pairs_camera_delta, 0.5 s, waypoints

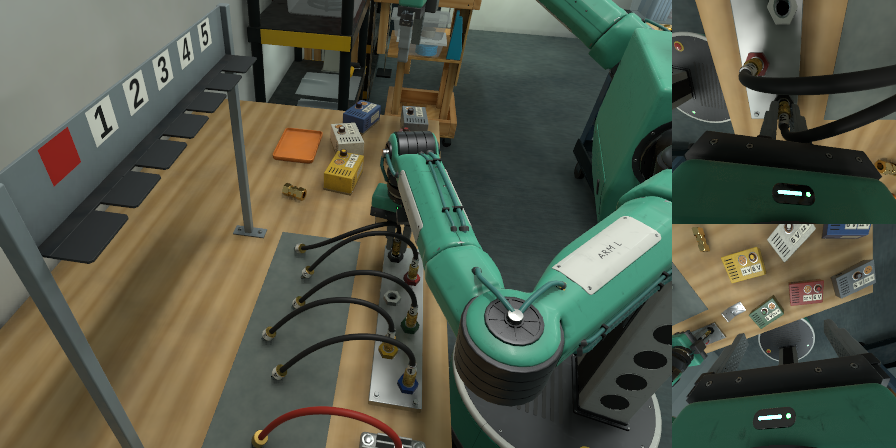R 160 -385 984, -3 76 65, 35 -60 72, 110. L 120 40 892, -3 77 64, -94 -24 24, 17. Camera 1450, 4 -76 -64

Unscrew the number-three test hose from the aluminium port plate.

R: position x=+0 y=+0 z=+0 rotation rx=+0.0 ry=-0.1 rz=+0.0 | L: position x=+0 y=-6 z=-4 rotation rx=-0.7 ry=+10.9 rz=+9.2 grip=-17
